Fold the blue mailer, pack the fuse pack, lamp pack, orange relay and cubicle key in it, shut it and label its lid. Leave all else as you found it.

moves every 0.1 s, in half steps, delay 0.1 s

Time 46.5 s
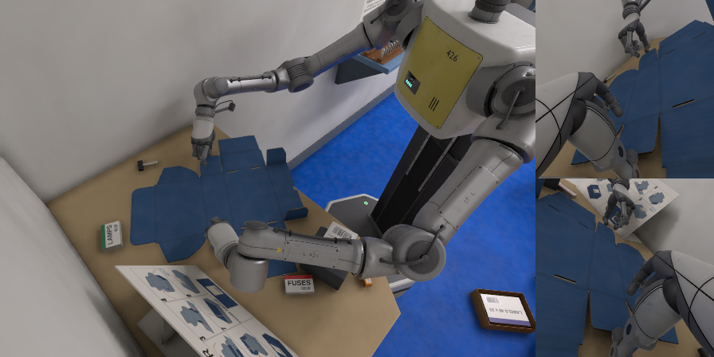C550 R457696430497596473491473404034t514515623i516583623m507547580r489544571e537657505 L477696353481594529553534423035t514486623i516417624m507453580r489457571e584645322

Rt501507499 Lt501492499
Rt501508499 Lt501492499
Lt502491499
Rt502509499
R507486491496502501500t502510499 L498484514t502491499
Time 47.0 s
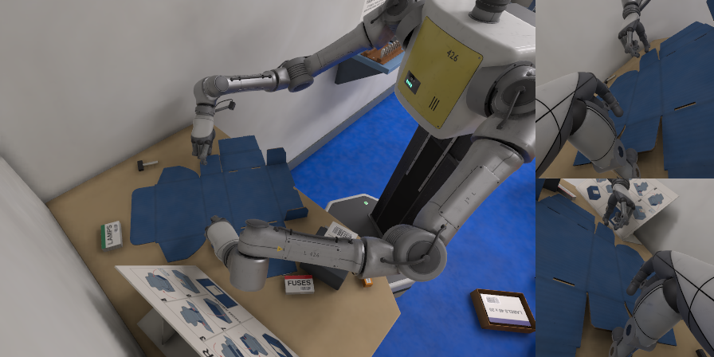C550 R457695430497596473491473404033t514515623i516583623m507547580r489544571e536657505 L477695353481594529553534422033t514484623i516417624m507453580r489457571e584645322

R511464480492502501500 L492462527500502500500t502490499
R515450463490502501500t502511498 L486448544
R517450449490502499500t502512498 L486452559t502488499
R517464439492500499500 L486466567t502489499
R518478433t501505500 L482480571t501496500
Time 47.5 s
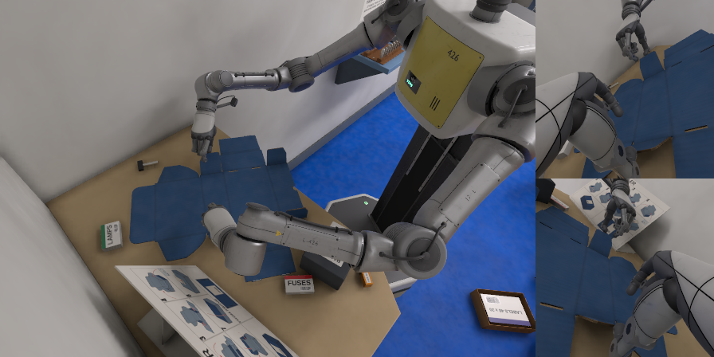C550 R459686424496595469490468406027t515522621i516583623m507547580r489544571e537657504 L475686359481594528552534422028t515479621i516417624m507453580r489457571e582643322

R519486437490500501500t500501500 L486486567507500505500t499505501
R522498442478500503500t499495501 L493500560518500512500t499507501
R519514453470502504500t499493501 L495514551525500517500
R515530461468502503500t499494501 L496528541525498519500
R510540474472500502500t499496501 L498540529523498517500t500501500
